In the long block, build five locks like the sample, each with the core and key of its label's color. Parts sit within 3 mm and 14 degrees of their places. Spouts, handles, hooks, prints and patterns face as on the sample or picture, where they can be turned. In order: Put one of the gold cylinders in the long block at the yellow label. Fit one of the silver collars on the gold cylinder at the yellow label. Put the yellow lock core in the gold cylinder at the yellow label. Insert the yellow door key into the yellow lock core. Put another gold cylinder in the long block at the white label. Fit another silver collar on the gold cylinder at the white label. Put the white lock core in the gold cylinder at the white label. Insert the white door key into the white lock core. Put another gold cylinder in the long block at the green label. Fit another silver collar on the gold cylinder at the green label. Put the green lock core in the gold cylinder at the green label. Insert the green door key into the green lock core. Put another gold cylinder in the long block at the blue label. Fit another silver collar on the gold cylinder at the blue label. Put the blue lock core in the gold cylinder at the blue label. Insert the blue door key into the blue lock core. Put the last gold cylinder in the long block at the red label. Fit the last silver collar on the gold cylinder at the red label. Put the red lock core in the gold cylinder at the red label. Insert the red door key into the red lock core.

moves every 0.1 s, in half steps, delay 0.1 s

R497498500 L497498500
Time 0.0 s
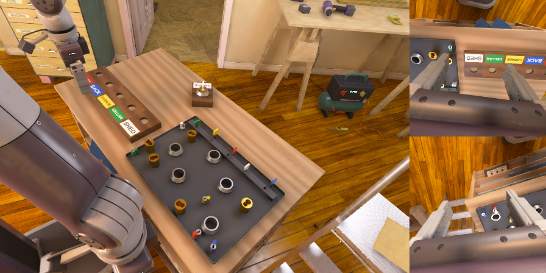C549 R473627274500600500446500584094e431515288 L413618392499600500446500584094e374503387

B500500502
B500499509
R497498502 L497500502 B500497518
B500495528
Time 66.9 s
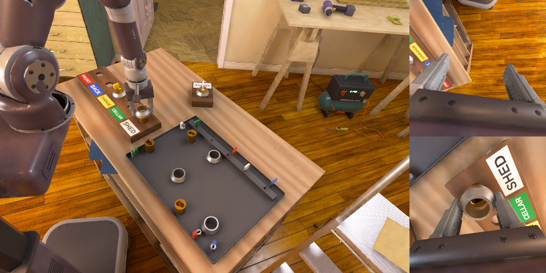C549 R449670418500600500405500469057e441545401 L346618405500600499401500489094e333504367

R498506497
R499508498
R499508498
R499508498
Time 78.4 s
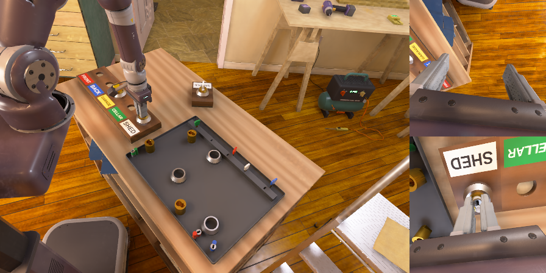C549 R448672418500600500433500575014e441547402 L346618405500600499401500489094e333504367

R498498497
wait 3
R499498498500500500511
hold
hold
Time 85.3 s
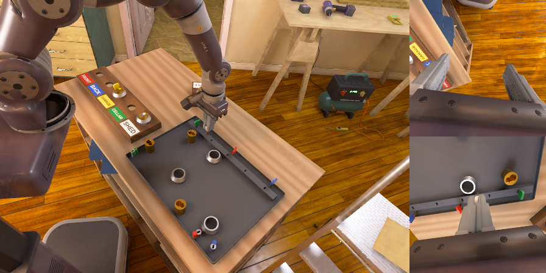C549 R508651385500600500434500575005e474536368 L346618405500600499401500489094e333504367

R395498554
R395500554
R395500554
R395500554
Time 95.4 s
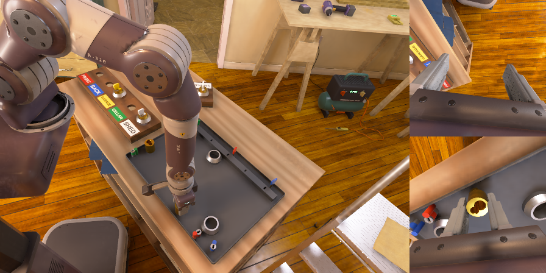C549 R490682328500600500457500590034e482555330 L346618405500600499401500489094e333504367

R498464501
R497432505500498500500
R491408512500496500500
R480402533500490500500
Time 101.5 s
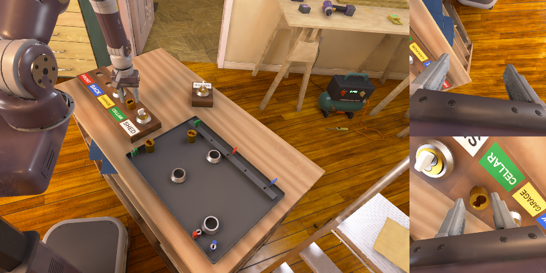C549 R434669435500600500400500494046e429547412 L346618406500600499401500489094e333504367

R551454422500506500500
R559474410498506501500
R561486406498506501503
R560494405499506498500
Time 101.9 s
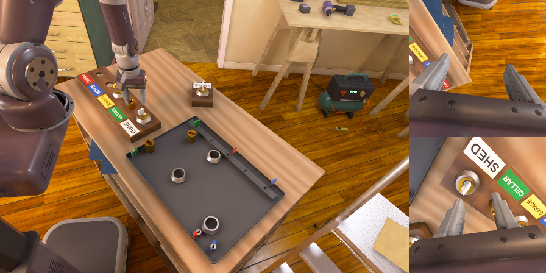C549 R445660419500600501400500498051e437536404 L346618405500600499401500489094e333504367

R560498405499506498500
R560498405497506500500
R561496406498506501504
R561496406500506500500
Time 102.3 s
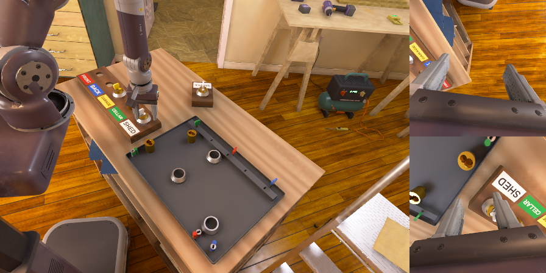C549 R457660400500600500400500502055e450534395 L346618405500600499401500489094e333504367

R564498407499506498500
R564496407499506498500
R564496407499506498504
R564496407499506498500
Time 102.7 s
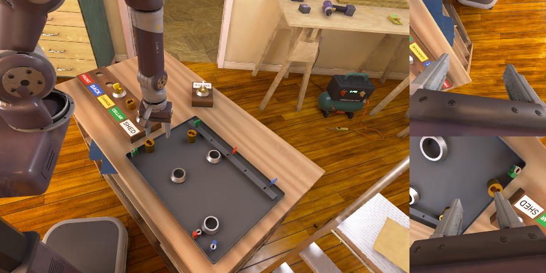C549 R470660380500600501400500506059e462533378 L346618405500600499401500489094e333504367

R564496407499506498500
R566496405497506500500
R565496404497506500504
R564496407499506498500
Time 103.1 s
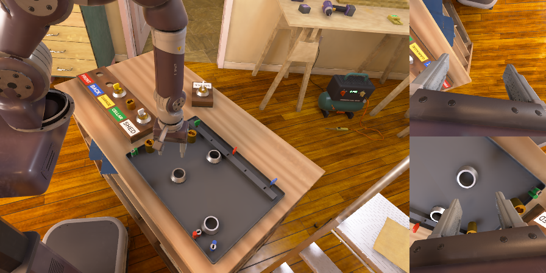C549 R483660361499600501401499510063e474533361 L346618405500600499401500489094e333504367

R561496412499506498500
R545498434
R531496458499504498500
R523496472
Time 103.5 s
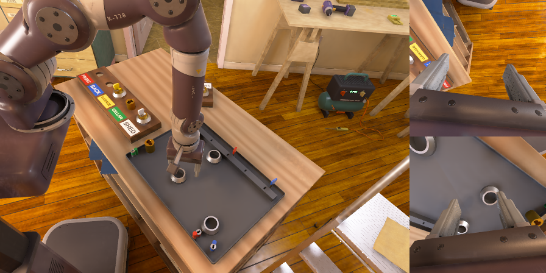C549 R493660346500600501401500514063e485533346 L347618405500600499401500489094e333504367

R517496474497502500503
R516498475498502501500
R517498476
R517498476503502500500
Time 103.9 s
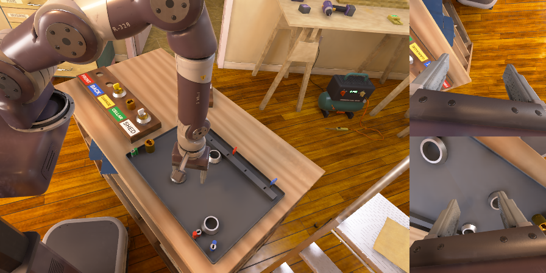C549 R497660341500600499401500515066e486534342 L346618405500600499401500489094e333504367

R530498457503504500500
R547500430503504500503
R553508418503504500500
R550518418500504500500
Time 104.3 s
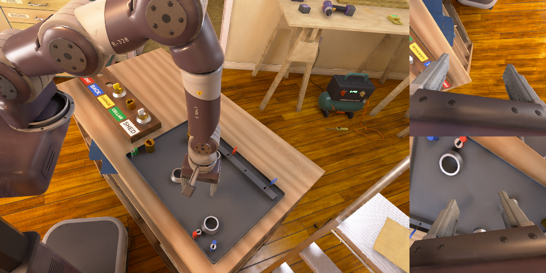C549 R505660330500600500402500518069e487535334 L346618405500600499401500489094e333504367

R543534431497504500500
R532548447497504500500
R520550467499502498500
R509540485
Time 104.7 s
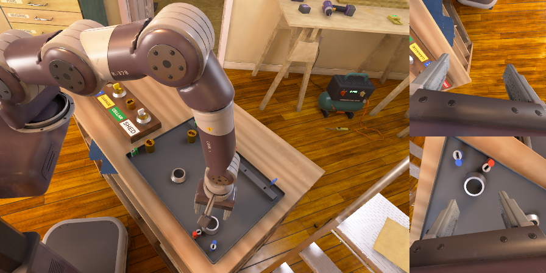C549 R513667317499600500402499521069e489544324 L346618405500600499401500489094e333504367

R502524496
hold
hold
hold
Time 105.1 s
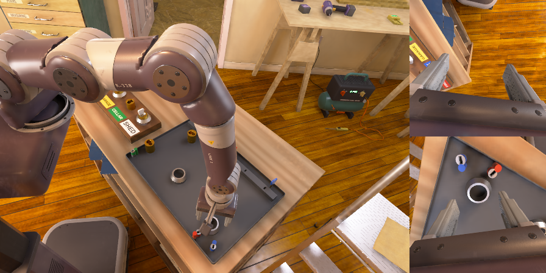C549 R514673315500600500402500521069e491550322 L346618405500600499401500489094e333504367

R497508500
R498518501
R498532501
R498542501
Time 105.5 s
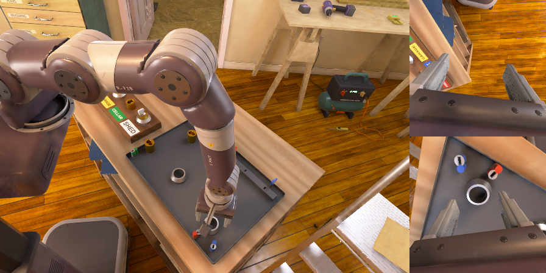C549 R514676315500600500402500521069e491552322 L346618405500600499401500489094e333504367

R497544500
R497538500
R498530501
R498522501
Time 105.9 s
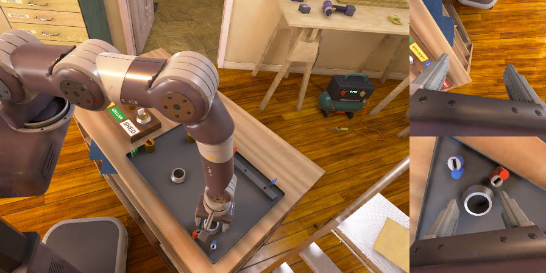C549 R514685315500600500402500521069e492561322 L346618405500600499401500489094e333504367

R498512501
hold
hold
R497496500500500500476
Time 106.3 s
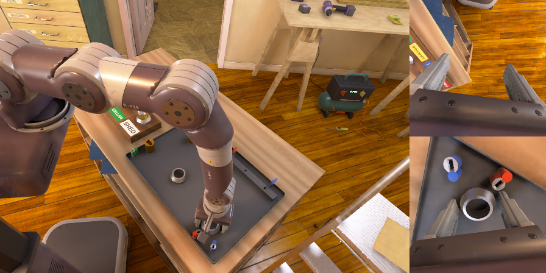C549 R514688315500600500402500521069e493564322 L346618405500600499401500489094e333504367

hold
hold
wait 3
R500482500
R500464500
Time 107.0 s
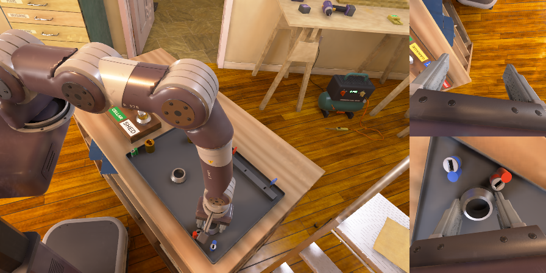C549 R514687315500600500402500521057e493564322 L346618405500600499401500489094e333504367

R497440502
R492420506
R483406521500502500500
R471406541
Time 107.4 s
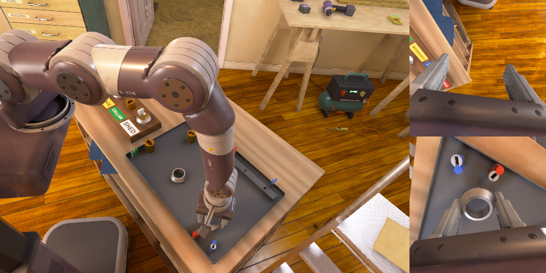C549 R514676316500600500402500521057e491553322 L347618405500600499401500489094e333504367

R455424566500504500500
R444446584501506502500
R437470592501506502500
R437484595501506502500
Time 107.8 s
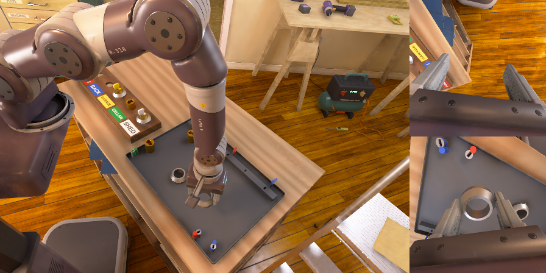C549 R505661328501600500403501524057e487536331 L346618405500600499401500489094e333504367

R435494596501506502500
R434496597500506503500
R433496596501506502500
R435496596501506502500
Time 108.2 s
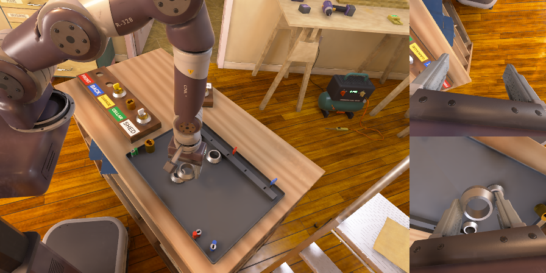C549 R492659348500600499404500528057e486533348 L347618405500600499401500489094e333504367

R435496596500506500500
R433498596500506500500
R434498595503504500500
R434498595503506500500
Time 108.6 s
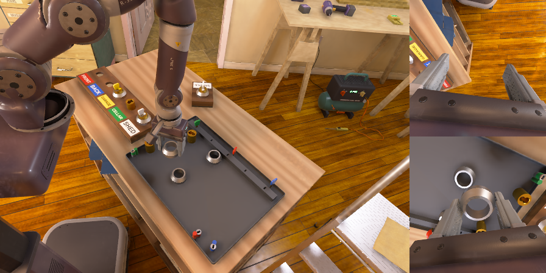C549 R479659368501600499405501532057e479532369 L346618405500600499401500489094e333504367

R433498596501506502500
R433498596501506502500
R434498595501506502500
R434498595503506500500
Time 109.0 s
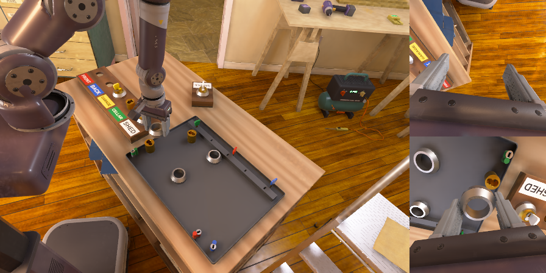C549 R466659388500600499407501536057e466532390 L346618405500600499401500489094e333504367

R434498595503506500500
R436498593501506502500
R436498593501506502500
R436498593
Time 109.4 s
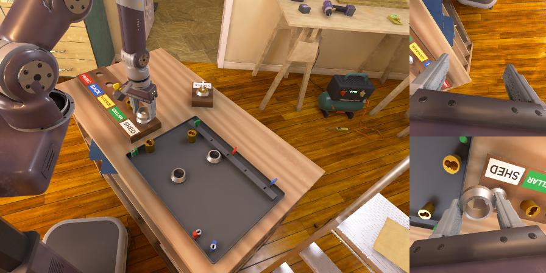C549 R452659408500600499409501540057e449532403 L346618405500600499401500489094e333504367

R439500591500504500500
R441506590500506500500
R446522577
R454534564503504500500
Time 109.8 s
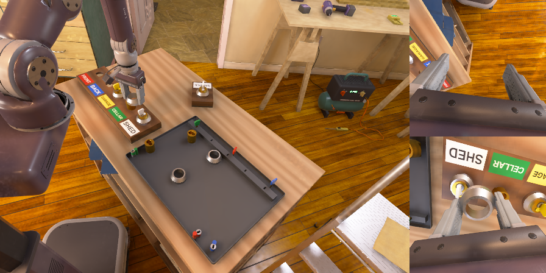C549 R440661427500600499410501544057e435535411 L346618405500600499401500489094e333504367

R471538541
R486532518
R494518505
hold
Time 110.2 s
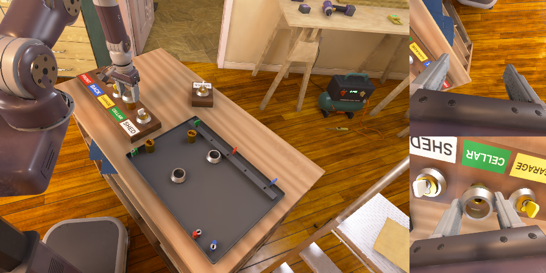C549 R434668436500600500411500545057e429544416 L346618406500600499401500489094e333504367

hold
hold
R499498498
R499502498
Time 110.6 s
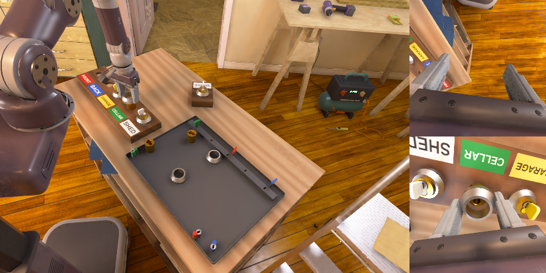C549 R433669436500600500411500545057e429545416 L346618405500600499401500489094e333504367

R499506498
R499506498
R499506498
R499506498
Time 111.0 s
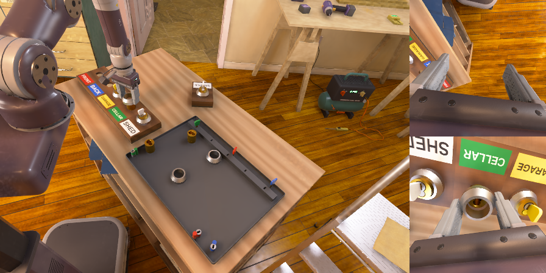C549 R433671437500600500411500545057e429546417 L346618405500600499401500489094e333504367

R499508496
R499508496
R499508498
R499506498
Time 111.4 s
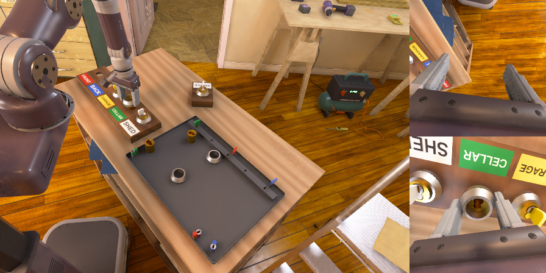C549 R433673436500600500411500545057e429548417 L346618405500600499401500489094e333504367

R499506498
R499506498
R499508498
R499508498
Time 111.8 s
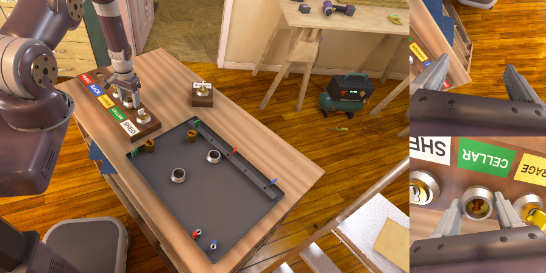C549 R433675436500600500411500545057e429550418 L346618405500600499401500489094e333504367

R499506498
R499506498
R499508498
R499508498
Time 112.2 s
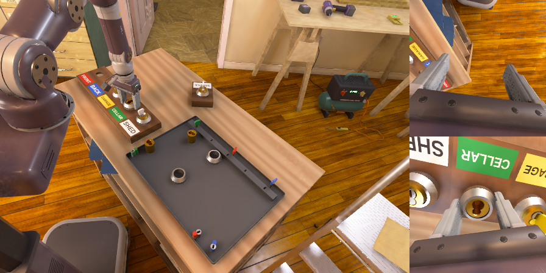C549 R433678436500600500411500545057e429553419 L346618405500600499401500489094e333504367

R499506498
R499506498
R499504498
R499502498
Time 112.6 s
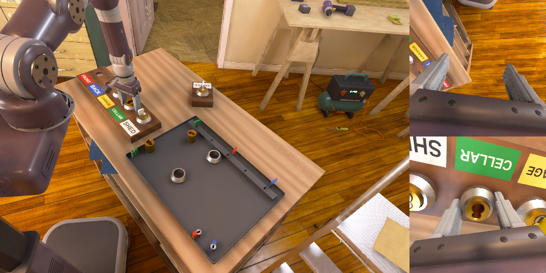C549 R433680437500600500411500545057e429555419 L346618405500600499401500489094e333504367

hold
hold
R499498498
hold
hold
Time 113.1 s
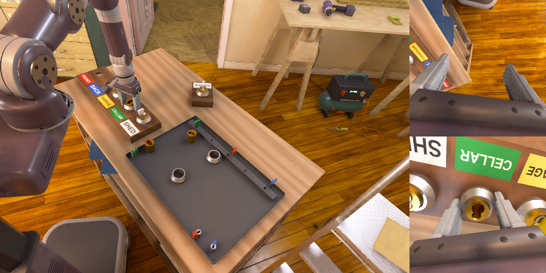C549 R433680437500600500411500545057e429555419 L346618405500600499401500489094e333504367

hold
R499496498
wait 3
R499496498500500500511
R499498498
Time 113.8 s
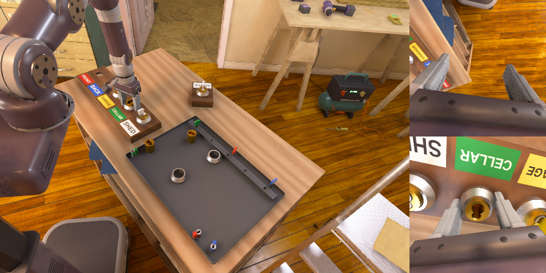C549 R433680437500600500411500545057e429555419 L346618405500600499401500489094e333504367

hold
hold
hold
R499490496
R499480496
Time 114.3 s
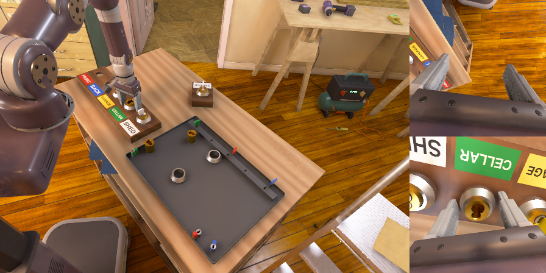C549 R433680437500600500411500545068e429555419 L346618405500600499401500489094e333504367

R499460498
R500438497500500500494
R503428475500504500500
R510432444500510500488
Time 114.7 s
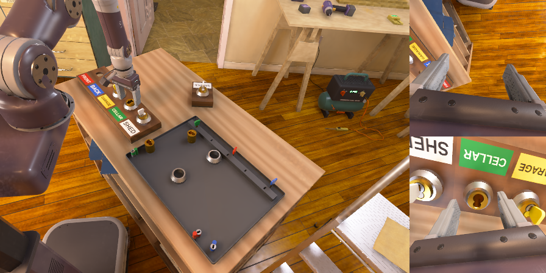C549 R434670436500600500411500546062e429547417 L346618405500600499401500489094e333504367

R516446416500516500500
R521466400500518500492
R523484393497520500500
R522492392497520500492
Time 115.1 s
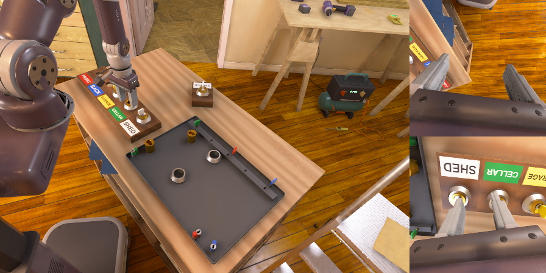C549 R437660419500600501416500555046e433534411 L346618405500600499401500489094e333504367

R521498390498520501500
R520502393500520500494
R521510400499518498500
R520520406499518498496
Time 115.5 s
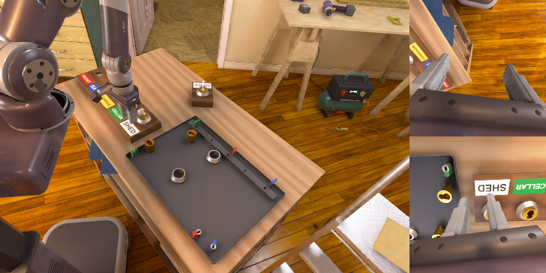C549 R442660397500600501425499566032e444533405 L346618405500600499401500489094e333504367

R516534419499516498500
R511548436499512498500
R506550459
R501540479500504500500
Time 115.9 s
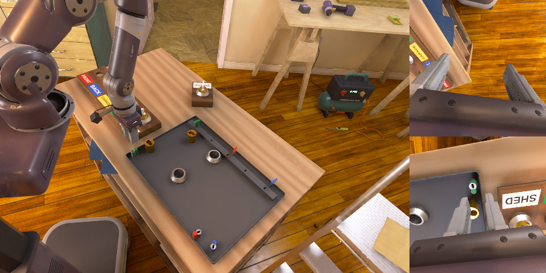C549 R445669382500600500432500574028e458544401 L346618405500600499401500489094e333504367

R498524491500502500500
hold
hold
hold
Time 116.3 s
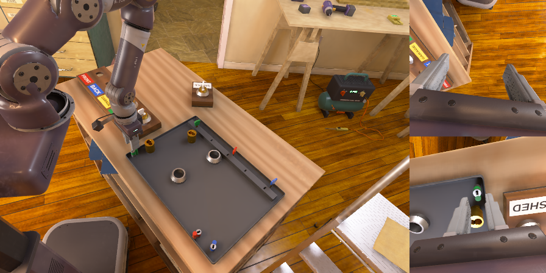C549 R445673381500600500433500574028e461551401 L346618405500600499401500489094e333504367

hold
hold
R498508497
R498518497500502500500
R498528497
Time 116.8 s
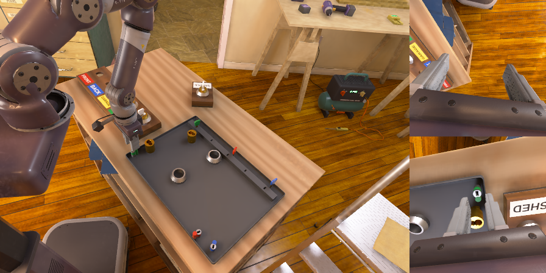C549 R445675380500600500433500574028e461552401 L346618405500600499401500489094e333504367

R496534495500502500500
R498532497
R498522497
R498510497
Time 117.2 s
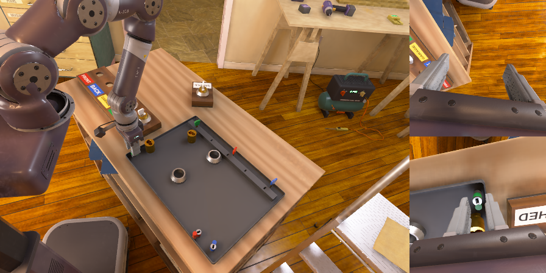C549 R445681380500600500434500575028e462559402 L346618405500600499401500489094e333504367

hold
hold
R498498497500500500478
hold
R499498498
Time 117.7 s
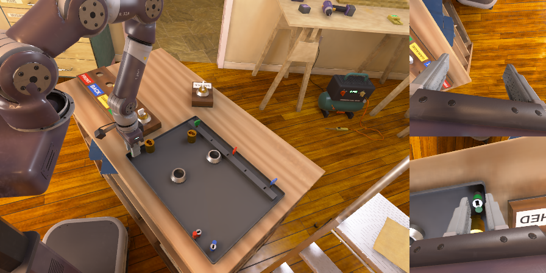C549 R445682380500600500434500575026e462561402 L346618405500600499401500489094e333504367

hold
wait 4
R499498496
hold
hold
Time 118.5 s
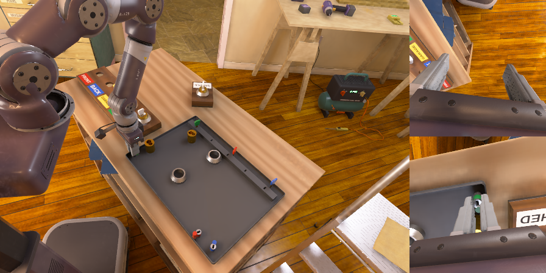C549 R445682380500600500434500575014e462561402 L346618405500600499401500489094e333504367

hold
R498484497
R499466498
R497440502
R496420508
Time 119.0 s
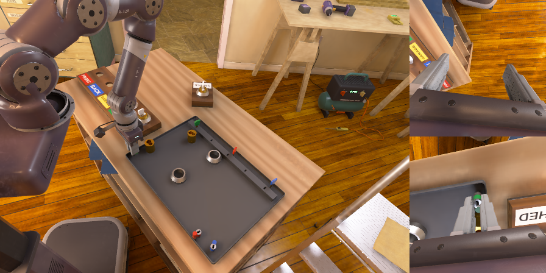C549 R445679380500600500434500575014e462558401 L346618406500600499401500489094e333504367

R493410526
R487410548
R481428570
R479446587
